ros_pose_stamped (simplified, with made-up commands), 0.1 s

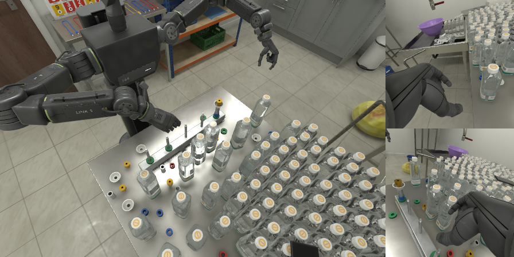R 462 -48 249, -19 36 -91, 88 47 0, 28, tips 13 11 105, 13 67 105, 5 37 62, -8 34 56, -18 33 50. L 470 498 258, 17 -40 -90, -88 -48 5, 26, tips 12 -12 105, 13 -66 106, 6 -36 62, -8 -34 56, -18 -33 50. Base. Camera 832 -266 823, -43 38 -82, 63 77 3
right_pose: {position: {x: 0.4618, y: -0.0479, z: 0.2494}, orientation: {x: -0.502, y: -0.839, z: -0.109, w: 0.181}}
right_gripper: {position: 0.0282}
right_thumb: {thumb_x: 0.0127, thumb_y: 0.0111, thumb_z: 0.1047}
right_index: {index_x: 0.0127, index_y: 0.0670, index_z: 0.1050}
right_middle: {middle_x: 0.0052, middle_y: 0.0369, middle_z: 0.0619}
right_ring: {ring_x: -0.0081, ring_y: 0.0340, ring_z: 0.0556}
right_little: {little_x: -0.0180, little_y: 0.0329, little_z: 0.0499}
left_pose: {position: {x: 0.4704, y: 0.4978, z: 0.2577}, orientation: {x: 0.842, y: -0.492, z: 0.177, w: 0.133}}
left_gripper: {position: 0.0260}
left_thumb: {thumb_x: 0.0124, thumb_y: -0.0124, thumb_z: 0.1047}
left_index: {index_x: 0.0126, index_y: -0.0658, index_z: 0.1056}
left_middle: {middle_x: 0.0056, middle_y: -0.0363, middle_z: 0.0618}
left_ring: {ring_x: -0.0083, ring_y: -0.0336, ring_z: 0.0555}
left_little: {little_x: -0.0180, little_y: -0.0329, little_z: 0.0497}
base: {forward: 0.0000, left: 0.0000, turn_left: 0.000}

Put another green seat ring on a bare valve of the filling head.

right_pose: {position: {x: 0.4619, y: -0.0481, z: 0.2494}, orientation: {x: -0.502, y: -0.839, z: -0.109, w: 0.180}}
right_gripper: {position: 0.0284}
right_thumb: {thumb_x: 0.0126, thumb_y: 0.0113, thumb_z: 0.1047}
right_middle: {middle_x: 0.0052, middle_y: 0.0367, middle_z: 0.0613}
right_ring: {ring_x: -0.0082, ring_y: 0.0338, ring_z: 0.0549}
right_little: {little_x: -0.0179, little_y: 0.0329, little_z: 0.0499}
left_pose: {position: {x: 0.4646, y: 0.4683, z: 0.2279}, orientation: {x: 0.804, y: -0.512, z: 0.219, w: 0.210}}
left_gripper: {position: 0.0258}
left_thumb: {thumb_x: 0.0125, thumb_y: -0.0125, thumb_z: 0.1047}
left_index: {index_x: 0.0127, index_y: -0.0656, index_z: 0.1056}
left_middle: {middle_x: 0.0057, middle_y: -0.0363, middle_z: 0.0619}
left_ring: {ring_x: -0.0084, ring_y: -0.0337, ring_z: 0.0550}
left_little: {little_x: -0.0173, little_y: -0.0330, little_z: 0.0492}
